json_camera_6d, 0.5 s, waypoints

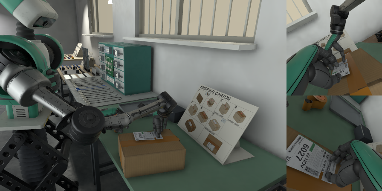R 67 176 920, 0 95 32, -12 -31 94, 31, tips 14 23 124, 21 69 125, 4 70 125, -13 70 122, -27 72 109. L -88 144 858, 64 74 20, -76 65 -1, 16, tips 15 -31 124, 21 -62 126, 4 -62 125, -13 -63 121, -28 -65 109. Base. Camera 574, 1 -95 -31
{"right": {"position": [0.067, 0.176, 0.920], "rotation": [-0.993, 0.041, -0.109, -0.117, -0.313, 0.943], "gripper": 0.031, "thumb": [0.014, 0.023, 0.124], "index": [0.021, 0.069, 0.125], "middle": [0.004, 0.070, 0.125], "ring": [-0.013, 0.070, 0.122], "little": [-0.027, 0.072, 0.109]}, "left": {"position": [-0.088, 0.144, 0.858], "rotation": [0.140, 0.149, -0.979, -0.757, 0.653, -0.009], "gripper": 0.016, "thumb": [0.015, -0.031, 0.124], "index": [0.021, -0.062, 0.126], "middle": [0.004, -0.062, 0.125], "ring": [-0.013, -0.063, 0.121], "little": [-0.028, -0.065, 0.109]}, "base": [0.000, 0.000, 0.000]}

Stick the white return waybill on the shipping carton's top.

{"right": {"position": [0.068, 0.180, 0.920], "rotation": [-0.993, 0.039, -0.111, -0.117, -0.305, 0.945], "gripper": 0.035, "thumb": [0.015, 0.024, 0.125], "index": [0.021, 0.077, 0.127], "middle": [0.004, 0.070, 0.126], "ring": [-0.013, 0.070, 0.122], "little": [-0.027, 0.072, 0.109]}, "left": {"position": [-0.099, 0.122, 0.856], "rotation": [0.143, 0.144, -0.979, -0.796, 0.605, -0.028], "gripper": 0.017, "thumb": [0.015, -0.031, 0.125], "index": [0.021, -0.062, 0.126], "middle": [0.004, -0.062, 0.125], "ring": [-0.013, -0.063, 0.121], "little": [-0.028, -0.065, 0.109]}, "base": [0.000, 0.000, 0.000]}
